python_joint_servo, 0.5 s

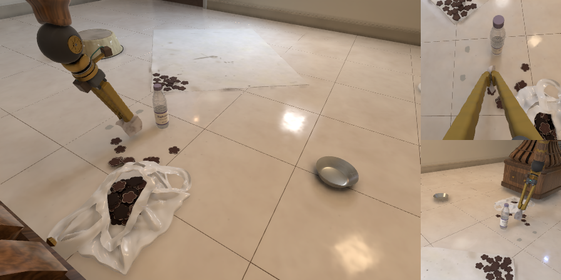R joints -31 83 107 19 -33 8, 713 345 137, 41 4 -91, 9 -100 0, 1. Camera 277 -280 632, 65 38 -66, 53 -85 2
arm.servo_j([-0.535, 1.442, 1.870, 0.328, -0.582, 0.132])
arm.gripper.move(0.001)

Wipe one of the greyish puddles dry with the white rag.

arm.servo_j([-0.548, 1.469, 1.797, 0.140, -0.564, 0.035])
arm.gripper.move(0.000)
